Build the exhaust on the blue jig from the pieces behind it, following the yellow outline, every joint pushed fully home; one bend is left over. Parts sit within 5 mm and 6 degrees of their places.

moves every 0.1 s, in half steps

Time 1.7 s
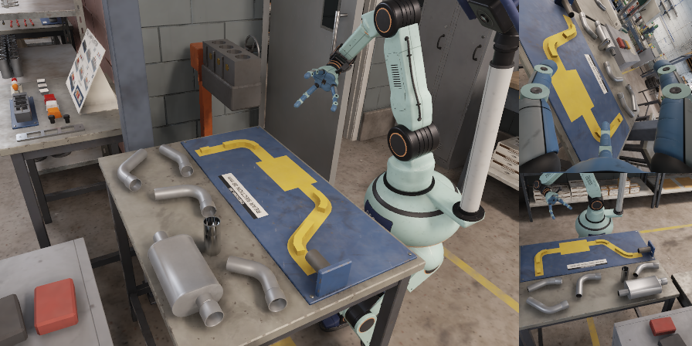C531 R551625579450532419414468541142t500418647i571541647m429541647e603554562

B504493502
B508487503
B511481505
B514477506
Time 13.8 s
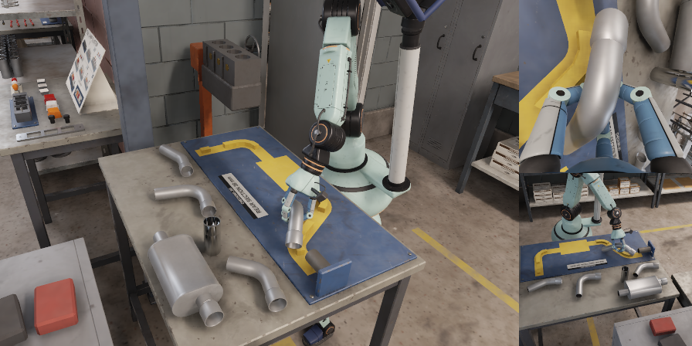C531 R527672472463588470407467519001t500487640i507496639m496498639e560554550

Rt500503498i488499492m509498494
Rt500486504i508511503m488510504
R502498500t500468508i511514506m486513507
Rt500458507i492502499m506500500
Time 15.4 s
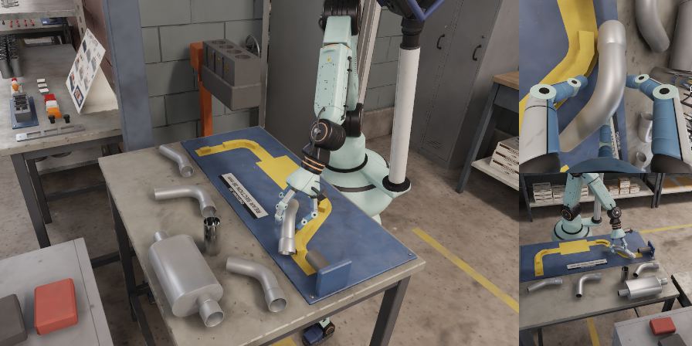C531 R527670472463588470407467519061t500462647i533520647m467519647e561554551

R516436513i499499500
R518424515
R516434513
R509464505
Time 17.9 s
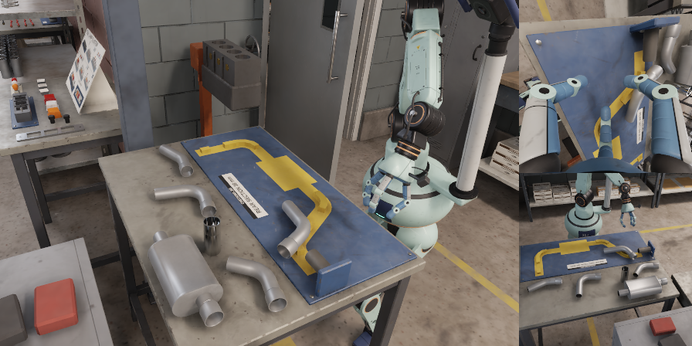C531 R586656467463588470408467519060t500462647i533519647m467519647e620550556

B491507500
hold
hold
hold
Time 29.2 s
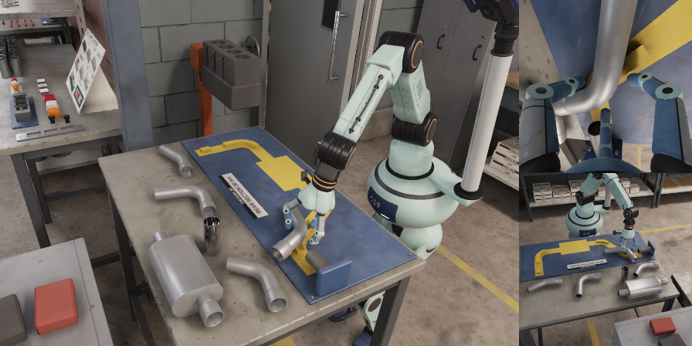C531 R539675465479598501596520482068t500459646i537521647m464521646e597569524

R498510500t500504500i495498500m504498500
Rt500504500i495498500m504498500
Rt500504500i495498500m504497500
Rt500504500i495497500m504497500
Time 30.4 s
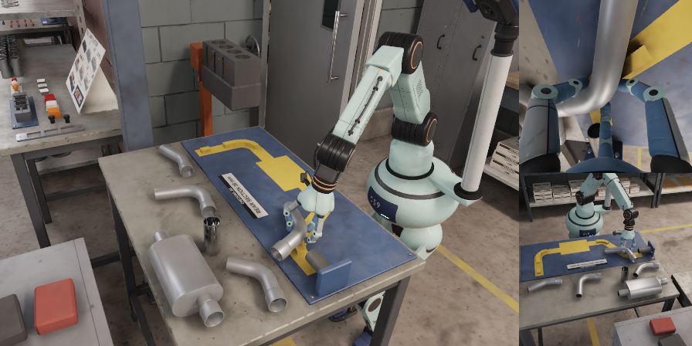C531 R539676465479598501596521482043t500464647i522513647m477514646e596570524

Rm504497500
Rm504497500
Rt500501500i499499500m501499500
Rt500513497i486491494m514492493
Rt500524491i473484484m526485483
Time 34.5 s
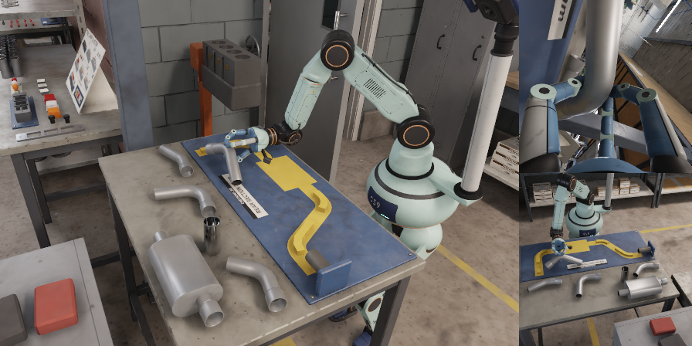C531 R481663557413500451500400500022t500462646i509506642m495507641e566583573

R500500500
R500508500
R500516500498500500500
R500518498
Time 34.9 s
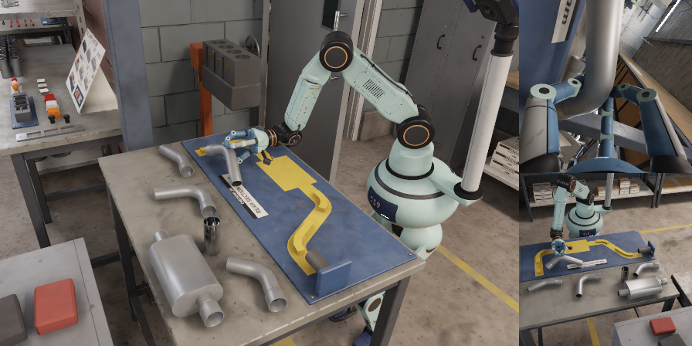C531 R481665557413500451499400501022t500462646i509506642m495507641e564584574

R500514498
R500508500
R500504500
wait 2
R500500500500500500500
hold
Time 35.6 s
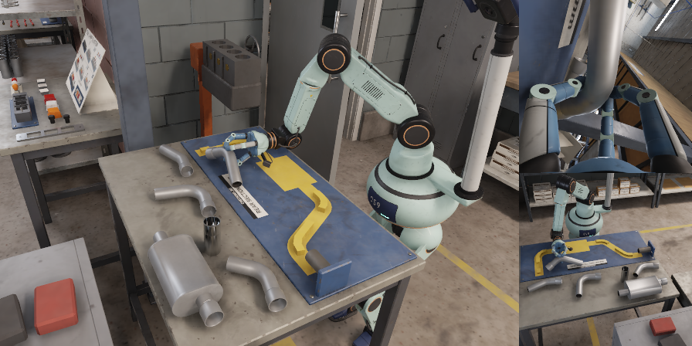C531 R481667557413499451500400502022t500463646i508507642m494507642e563586574

hold
hold
R500500500
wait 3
Rt500527489i495489495m503487495
Rt500508498i499496499m501496499
Rt500499500i501500500m499500500
Rt500497500i503501500m497501500
Rt500495500i507502501m493502501
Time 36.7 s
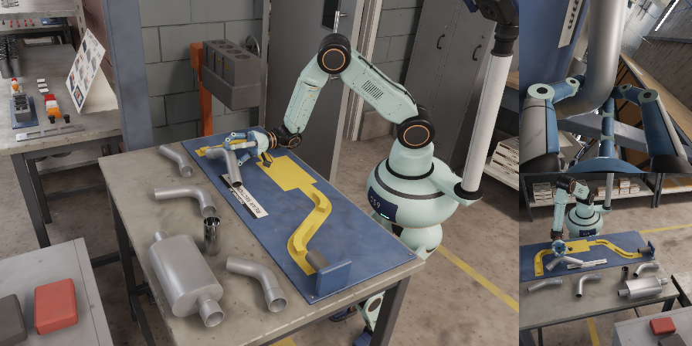C531 R481666557413499451500400501028t500459646i510509642m492509642e563586574

Rt500482500i530514503m468515503
Rt500471499i539520504m459520504
Rt500456495i542522503m457522503
Rt500461493i533518502m466518502
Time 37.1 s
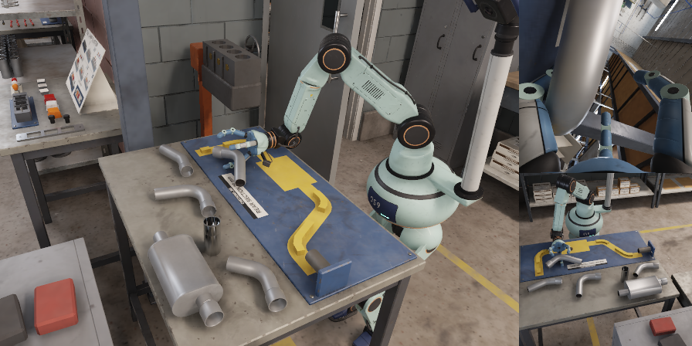C531 R481666557413499451500400501113t500427647i552530648m448531648e564585574

Rt500478494i523513500m477513500
Rt500482493i513508499m487507499
Rt500481492m494503499
Rt500482492
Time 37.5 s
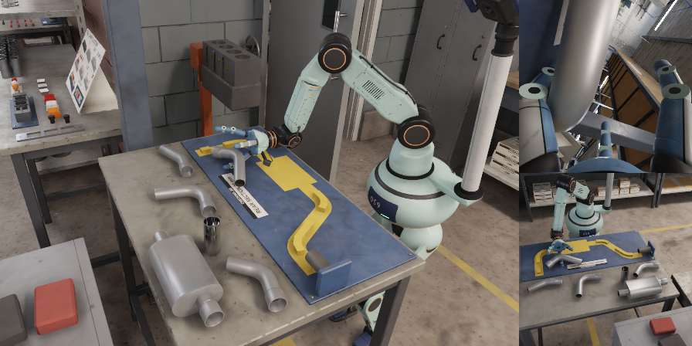C531 R481665557413499451501400502142t500426648i570541647m430541647e564585574

Rt500482493
Rt500483494
Rt500484494
hold
Rt500484493
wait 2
Rt500483493
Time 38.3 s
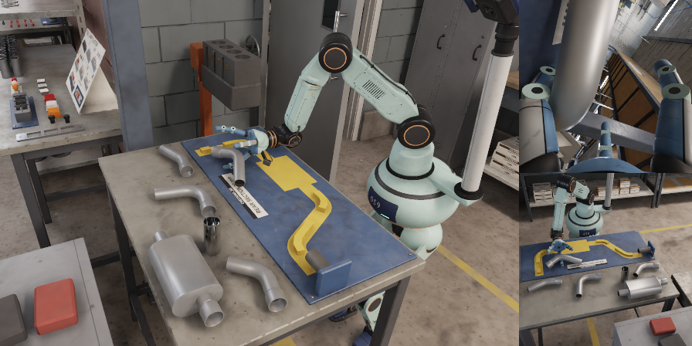C531 R481665557413499451500400501142t500425648i571541647m429541647e564585574

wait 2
Rt500483492
R500512500500500498500t500482492
R500514500503500492500
R500516500506500489500
R504514503506500487500
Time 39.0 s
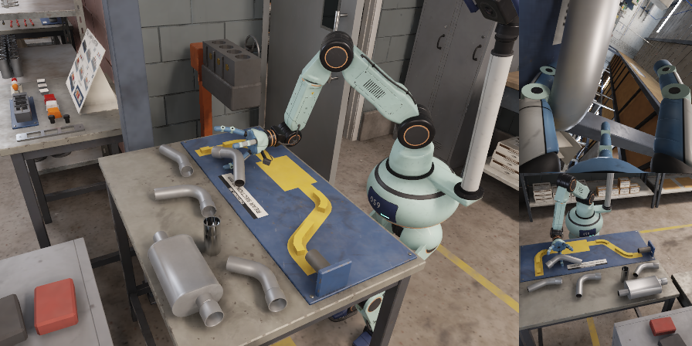C531 R481665557413502451498400500142t500425648i571541647m429541647e565583573

R505512505508500485500
R507510505508500485500
R506508503508500485500t500479491
R504508503506500485500
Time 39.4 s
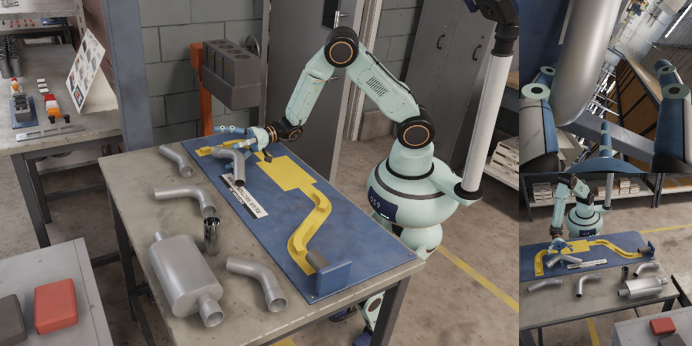C531 R481665557413511451490401495142t500426648i571541647m429541647e568579573

R506508503506500485500
R506508503508500485500
R506506503509500483500
R506506503509500483500t500479492
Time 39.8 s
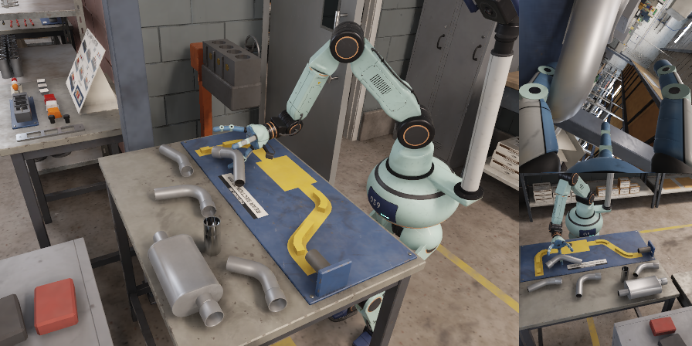C531 R482665558415521452481402491142t500425648i571541647m429541647e572575572

R504506503508502485500t500480492
R504508503508500485500
R506506503506500485500
R506506503506500485500
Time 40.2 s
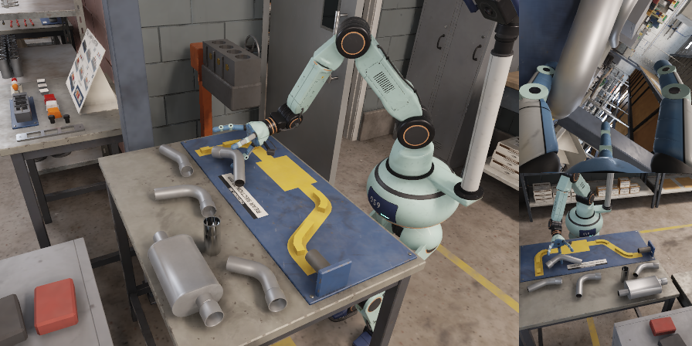C531 R483665558417530453473405486142t500423647i571541647m429541647e576572571

R504506503508500487500
R504504503508500487500t500483493
R504504503506502485500
R504504503506502485500
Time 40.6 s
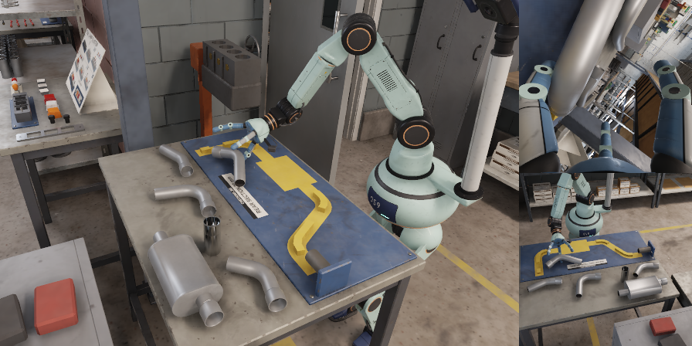C531 R483665558420539455465408482142t500420646i571541647m429541647e580569569

R504504503508500487500t500486495
R504504503508500487500t500487495
R504504503506500487500t500489495
R502504502506500487500
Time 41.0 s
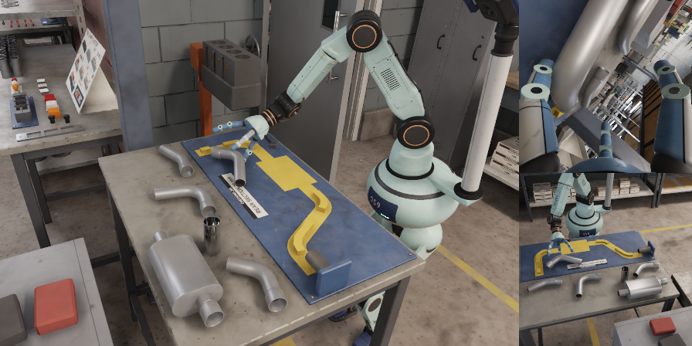C531 R484665559424548457458412478142t500417646i571541647m429541647e583566568

R504504503506500489500
R506502503
R509502505t500494498
R511502506
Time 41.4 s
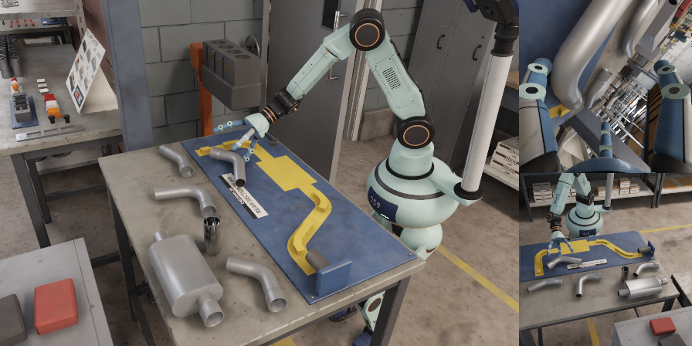C531 R485664559426553458454415475142t500413644i571541647m429541647e584565568

R515502508t500497499
R517500511t500498499
R519498511
R521498511t500500499
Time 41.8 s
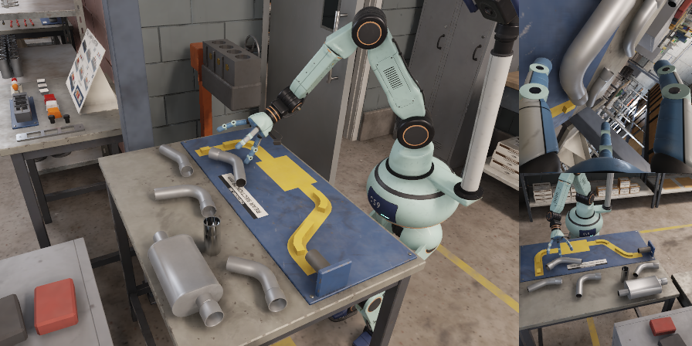C531 R489664561426553458453415475142t500412644i571541647m429541647e586564568

R521496511t500503501
R521496511t500505502
R520496513t500505502
R520496513
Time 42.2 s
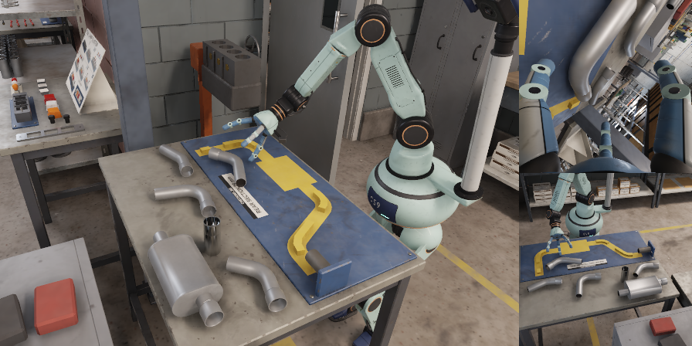C531 R493663564426553458453415476142t500416646i571541647m429541647e589562569

R521496511
R521496511
R521496511
R519496509
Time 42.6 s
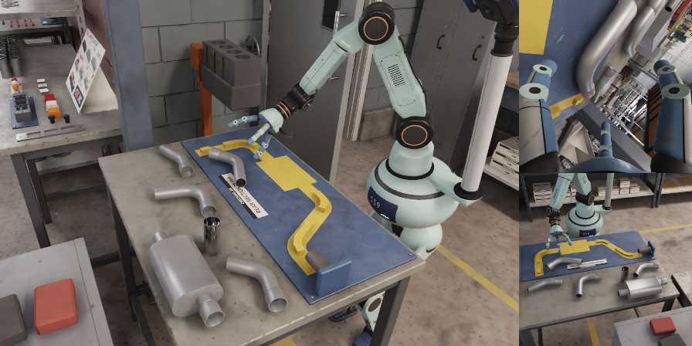C531 R498662566426553458453415476142t500418646i571541647m429541647e592561569

R513498508
R507500505
hold
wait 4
R500502500
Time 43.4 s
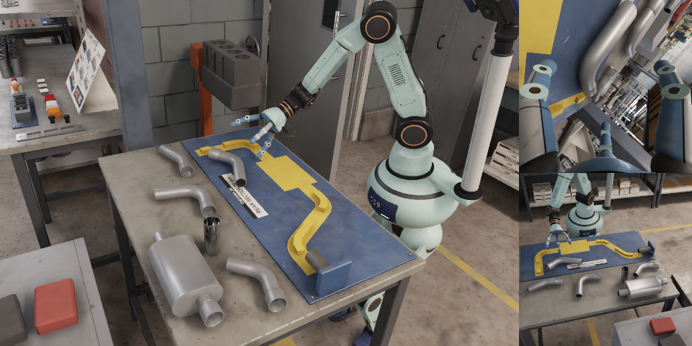C531 R500662567426553458453415475142t500418646i571541647m429541647e593560570

hold
hold
R500498500t500501501i499499500m501499500
R500488500t500513501i490494500m510494500
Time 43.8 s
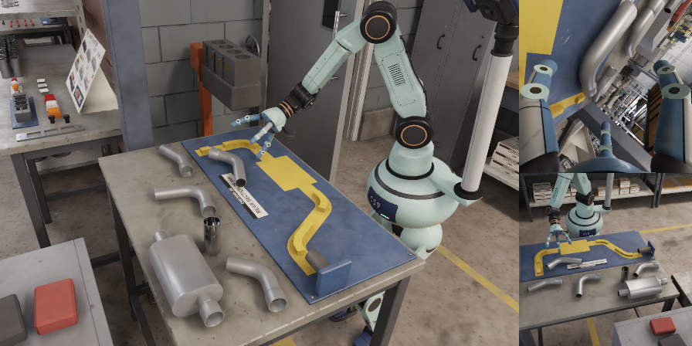C531 R500662567426553458453415476142t500419647i569540647m430540647e593560570

R500476500t500512500
R500470500t500510499i492495499m508495499
R500474500t500506499i492495499m508495499
R500486500t500506500i491494500m509495500
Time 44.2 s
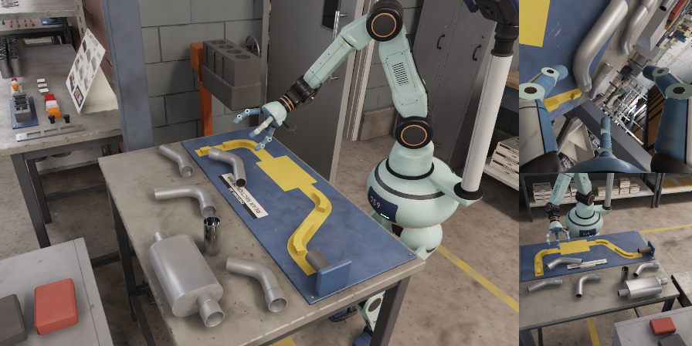C531 R500656567426553458453415476115t500433647i556533647m443533647e597558568

R500494500502500500500t500506500i490494500m510494500
Rt500506500i491495500m509495500
Rt500507500i496498500m504498500
Rt500508500i497498500m503498500
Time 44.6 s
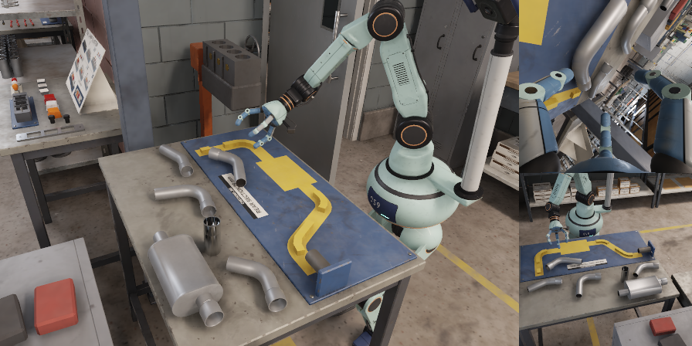C531 R500656567426553458453415475097t500441647i548527647m452528647e597557568

Rt500498500i496498500m504498500 B501499500
Rt500507500i483490498m517490498 B503494500
Rt500503500i499500500m501500500 B507486501
Rt500504500i504503500 B511478501
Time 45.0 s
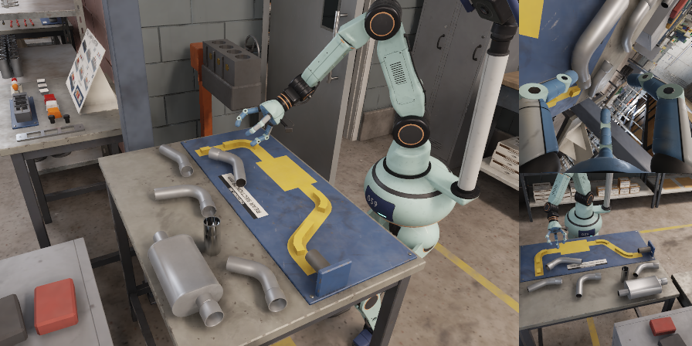C531 R496656569426553458454415475081t500447647i540523646m460523646e595557570

B513473501
Ri504502500 B515470501
B515469501
Rm499500500 B514471501
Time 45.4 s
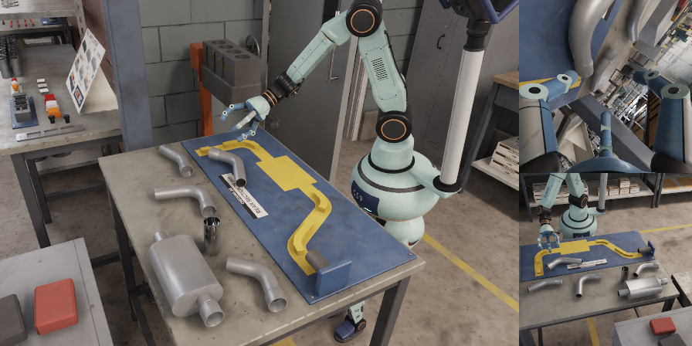C531 R484656578426553458453415475089t500447647i546526647m455526647e583557578

B512476501
B509482500
B505490500
hold
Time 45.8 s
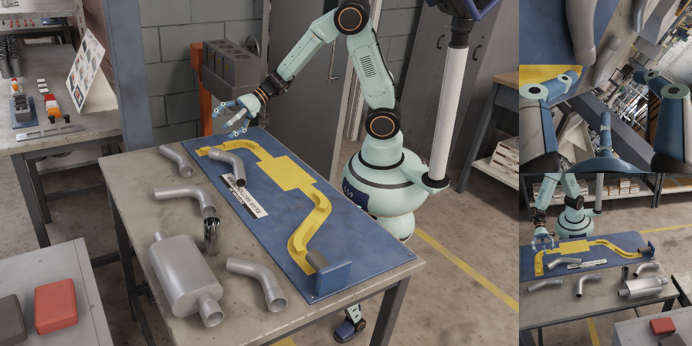C531 R477656582426553458453415475090t500447647i546526647m455526647e576558583

hold
hold
hold
hold
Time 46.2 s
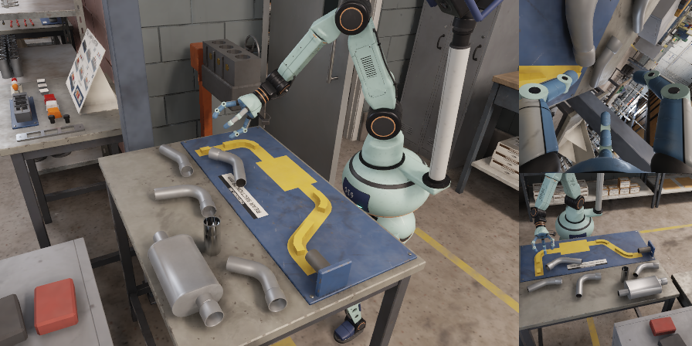C531 R478656582426553458454415475090t500447647i546526647m455526647e576557583

hold
hold
R509504493491506493500
R518508485480514483500
R519508483472524474500
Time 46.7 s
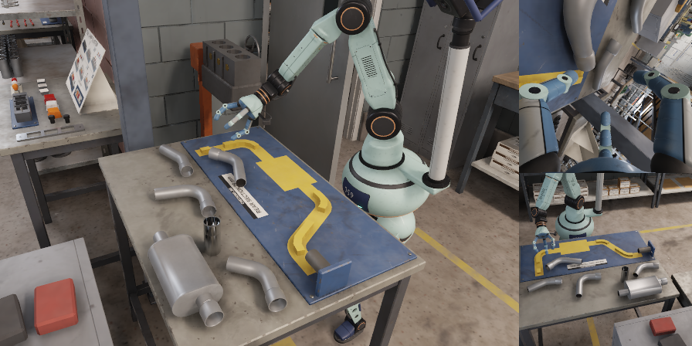C531 R480657580428554458447417483090t500447647i546526647m454526647e577557582

R516506486464532468500
R514506488459536466500
R514506488457540465500
R514506488457544465500
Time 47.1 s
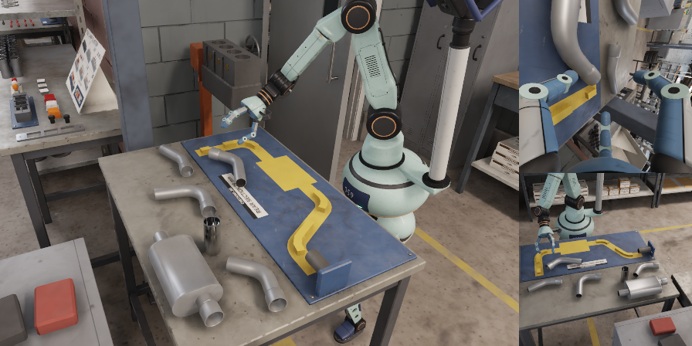C531 R483658577431560460429434523090t500447647i546526647m454526647e580556580

R514504488457544465500
R512506488457546465500
R512506488456546467500
R514506488458548468500
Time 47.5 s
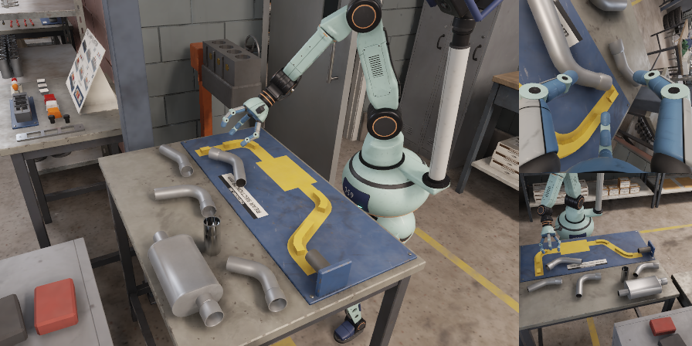C531 R486660575434565464431466564090t500447647i546526647m454526647e583554578

R514506488458548468500
R514506488460550470500
R512506488460550470500
R512506488460552470500
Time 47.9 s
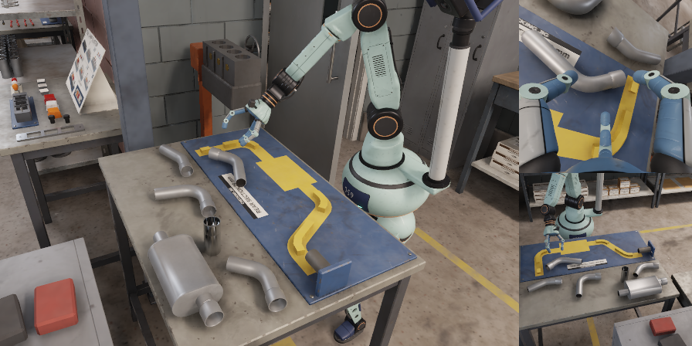C531 R490661572437570468458504591090t500447647i546526647m454526647e586553576

R512506490462552472500
R514506488461554474500
R514506488461554474500
R514506486461554474500
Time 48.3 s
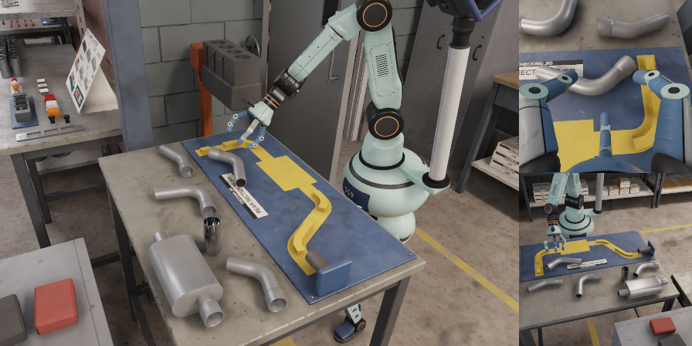C531 R493663570439574472501536593090t500447647i546526647m454526647e589553575

R512508488463554476500
R512508488463556476500
R512508488463556478500
R512508486465556479500
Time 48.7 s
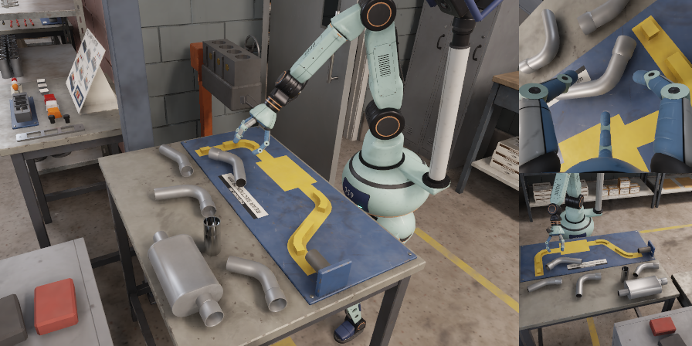C531 R495665567442578476544555571090t500447647i546526647m454526647e590552574

R512510486467554479500
R512512486470546483500
R512514486476538486500
R506520485485524490500
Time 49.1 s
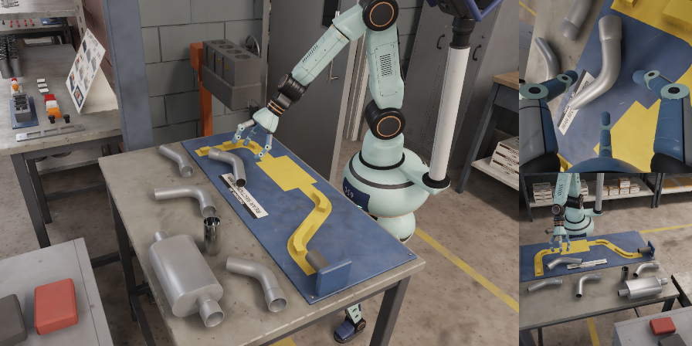C531 R498667564444580479572559536090t500447647i546526647m454526647e591552573

R498522486493510493500
R495516491
hold
hold
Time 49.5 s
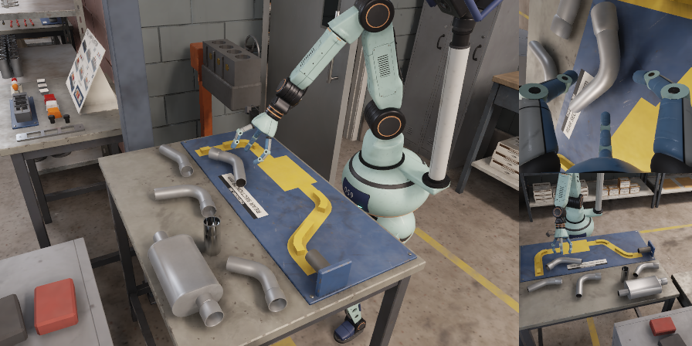C531 R498670562446581479575558531090t500447647i546526647m454526647e588553573

hold
hold
R496512497500500498500t500505500i496497500m504498500
R491526495
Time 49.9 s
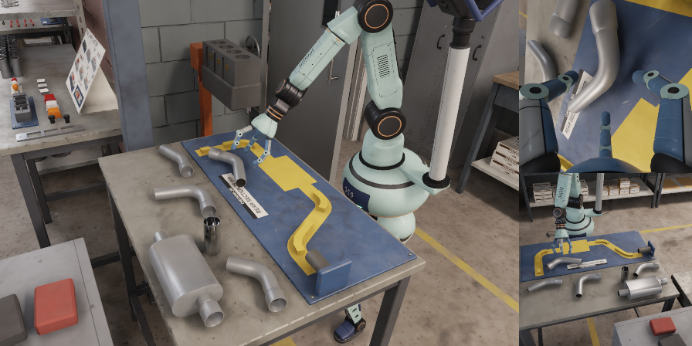C531 R497672562446582479576557531085t500450647i544525647m456525647e587553573

R487534492t500505500i496498500m504498500
R485534494t500505500i495498500m504498500
R483530493t500505500i495498500m504497500
R483526493t500505500i496498500m504497500
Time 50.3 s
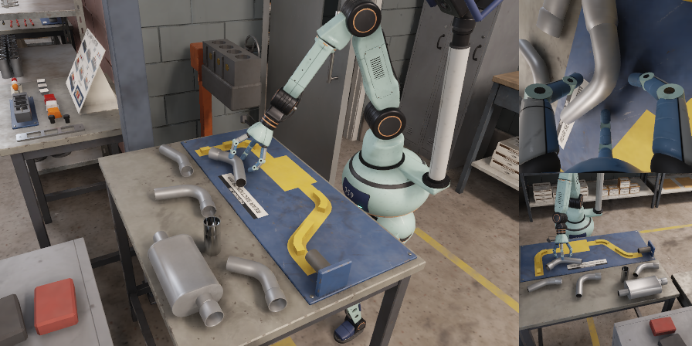C531 R494679560446582479576557531073t500456647i539522646m461521646e579557572

R487522494t500505500i496497500m504497500
R488520496t500505500i495499501m505500501
R488518496t500506500i495501501m505502501
R492514499500502498500t500506500i495503502m505503502
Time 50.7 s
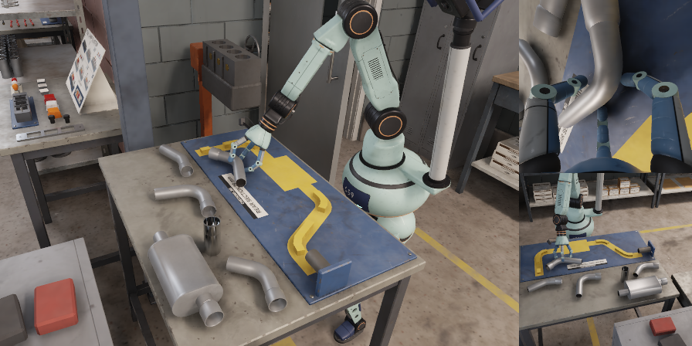C531 R493681560447582480576557531057t500463647i534513645m467512645e576558572

Rt500506500i498505502m505504502
R494510499500500500500t500506500i499507502m501507502
Rt500501499i498506501m502506501
Rt500512496i484498497m515498497
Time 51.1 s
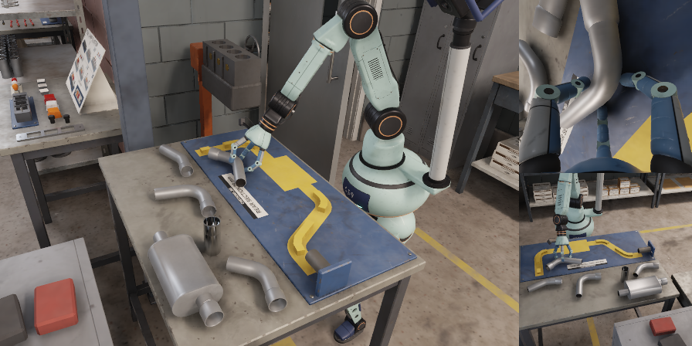C531 R493681560447582480576557531053t500466647i533512645m468512645e576558572

Rt500523491i471490489m529490489
Rt500531485i463485481m536485481
Rt500531485i474484485m526484485
Rt500534484i485480489m514480489
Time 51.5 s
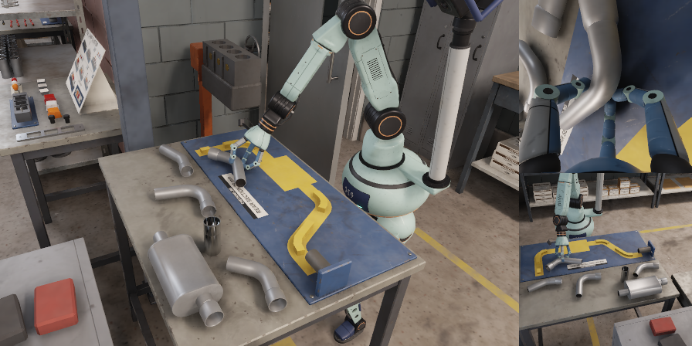C531 R492681560446582480576557531028t500468646i509514639m491514639e575558572

Rt500532486i496479494m506478493
Ri497478494m505478492
Rt500532485i498477494m504477492
Ri499477494m502477493
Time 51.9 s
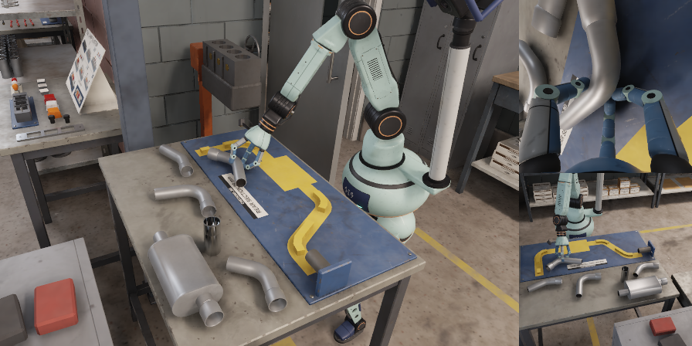C531 R493681560446582480576557531027t500467646i509513640m491513640e575558572

Rt500533484i501477494m501476493
hold
Rt500534484i503476495m498476493
Ri504476495m497475494
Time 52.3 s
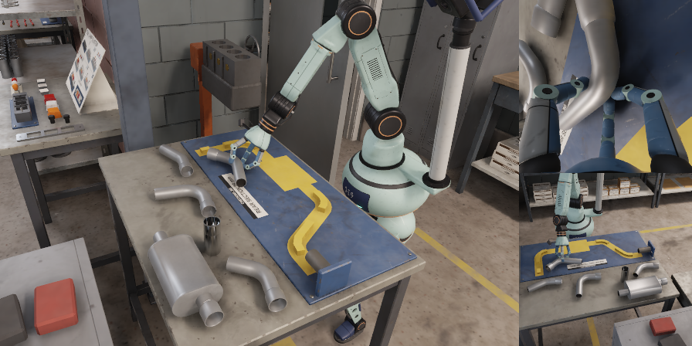C531 R493681560447582480576557531027t500466646i510512641m491512640e575558572

hold
hold
R498490498
R499474492
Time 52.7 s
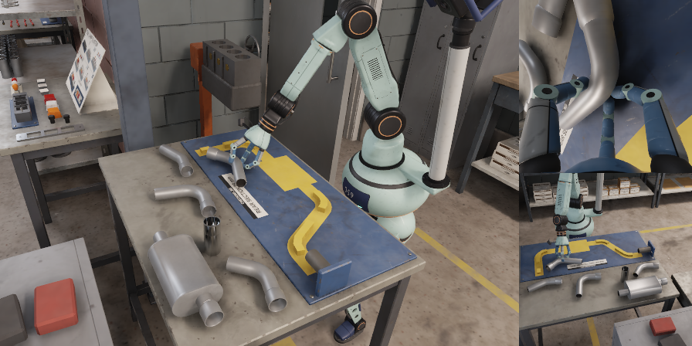C531 R492680559447582480576557531028t500466646i511511642m490512641e576558572

R508462471500494500500
R522460449500486500500
R528466433502472498500
R529476427503456496500
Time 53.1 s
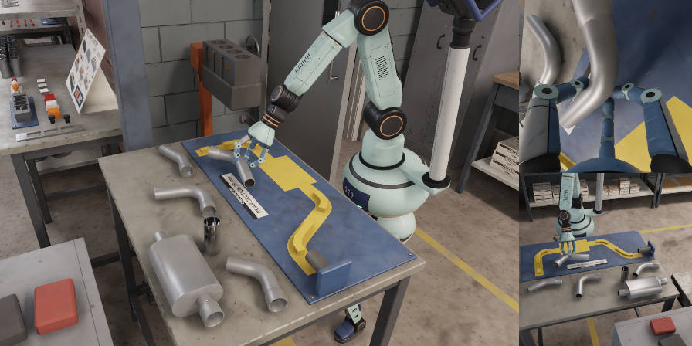C531 R497673547451583473571556544028t500466646i511511642m490512642e583555571

R528484431503442494500
R525488437503434494500
R525490439505432495500
R523490437505432495500
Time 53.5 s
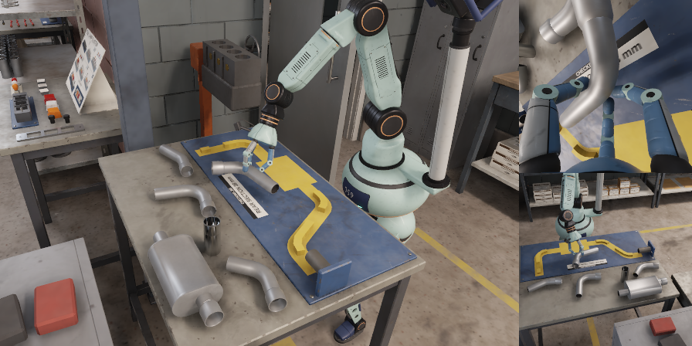C531 R503671533472586458544551574028t500466646i512511642m490512642e582555570

R523490437503432494500
R521490436503432494500
R521492436503432494500
R522492434503432494500
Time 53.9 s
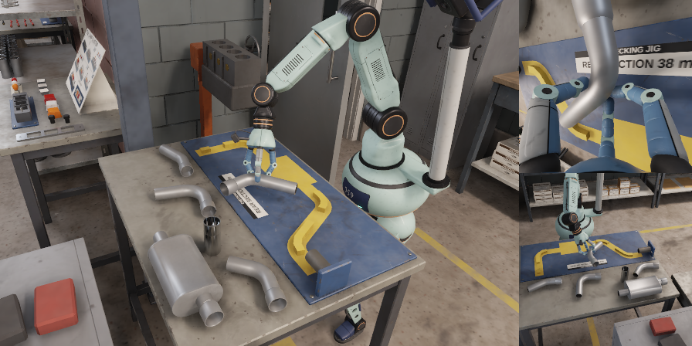C531 R509669519499588453504547588028t500466646i512511642m490512642e576559566

R522492434503432494500
R524492433503432492500t500536483i503477494m497476493
R524492433503432492500
R522492432503432494500
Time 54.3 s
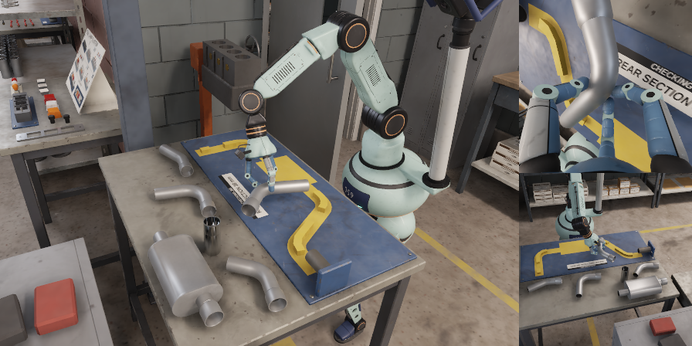C531 R515668504526589463461544581028t500466646i512511642m490512642e567565559

R522492432503434494500
R524494433503434492500
R527496429503434492500
R527498425503436494500
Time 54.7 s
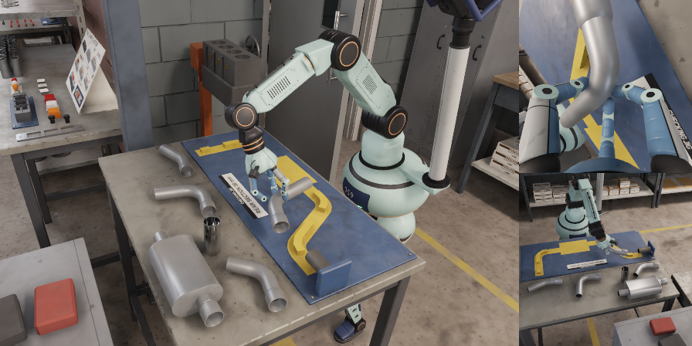C531 R521667490543589484428545554028t500466646i512511642m490512642e560576547

R532502418501444494500
R535508416501456494500
R528520433501474496500
R521526455500490498500
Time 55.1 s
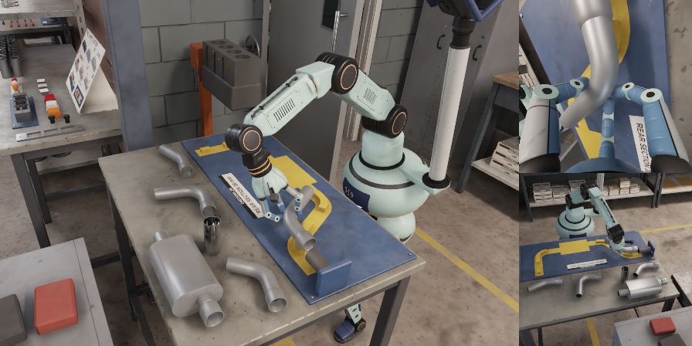C531 R527670474549587499417546532028t500466646i512511642m490512642e558588533

R511518479
hold
hold
hold
